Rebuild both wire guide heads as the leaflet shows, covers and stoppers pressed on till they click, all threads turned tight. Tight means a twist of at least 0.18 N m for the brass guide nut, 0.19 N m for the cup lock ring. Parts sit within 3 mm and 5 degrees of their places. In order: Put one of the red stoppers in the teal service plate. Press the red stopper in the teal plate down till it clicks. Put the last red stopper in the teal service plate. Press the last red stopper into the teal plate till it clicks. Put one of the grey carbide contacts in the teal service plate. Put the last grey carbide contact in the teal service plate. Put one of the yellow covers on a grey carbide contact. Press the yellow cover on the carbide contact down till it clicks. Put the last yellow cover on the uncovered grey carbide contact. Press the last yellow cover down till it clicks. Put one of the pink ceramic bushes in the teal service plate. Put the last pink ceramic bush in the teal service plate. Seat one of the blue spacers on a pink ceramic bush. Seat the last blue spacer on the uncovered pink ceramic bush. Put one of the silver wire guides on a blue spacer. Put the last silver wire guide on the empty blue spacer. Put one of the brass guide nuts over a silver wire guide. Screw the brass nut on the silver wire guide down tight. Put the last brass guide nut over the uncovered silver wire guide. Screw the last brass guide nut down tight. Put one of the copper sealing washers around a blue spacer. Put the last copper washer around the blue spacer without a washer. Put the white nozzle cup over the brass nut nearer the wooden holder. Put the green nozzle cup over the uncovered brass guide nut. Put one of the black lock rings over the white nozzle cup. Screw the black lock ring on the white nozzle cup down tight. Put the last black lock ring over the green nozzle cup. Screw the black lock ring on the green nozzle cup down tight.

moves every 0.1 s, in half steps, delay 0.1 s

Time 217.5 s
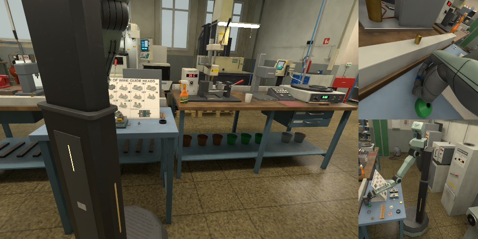C521 R350607586487598518581500559002t522540629i525570631m508552579r487549571e390536490

R502476499
R501466497
R495454491500496500500
R490450480500488500500
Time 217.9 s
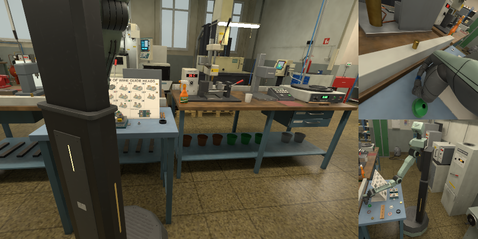C521 R350601585487598518581500559003t522540629i525570631m508553578r487550570e390537489

R483464464500480500500
R476482449500472500500
R471492440500466500500
R469496437500464500500
